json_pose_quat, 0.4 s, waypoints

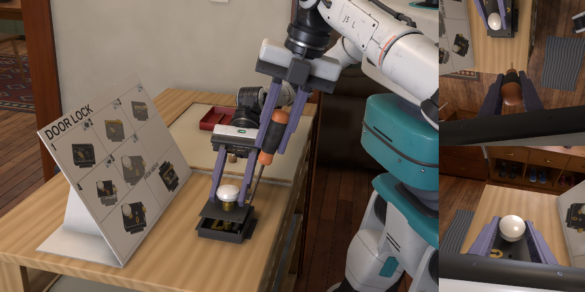R 467 -11 81, 37 73 -58, 89 -45 0, 51. L 425 131 266, 23 -7 -97, -93 29 -24, 29. Base. Camera 674 896 610, -18 -90 -40, -98 19 2
{"right": {"position": [0.467, -0.011, 0.081], "rotation": [0.240, -0.755, -0.468, -0.392], "gripper": 0.051}, "left": {"position": [0.425, 0.131, 0.266], "rotation": [0.075, -0.589, 0.798, -0.098], "gripper": 0.029}, "base": [0.000, 0.000, 0.000]}

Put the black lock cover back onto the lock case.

{"right": {"position": [0.469, -0.006, 0.073], "rotation": [0.241, -0.758, -0.461, -0.394], "gripper": 0.041}, "left": {"position": [0.425, 0.130, 0.266], "gripper": 0.001}}
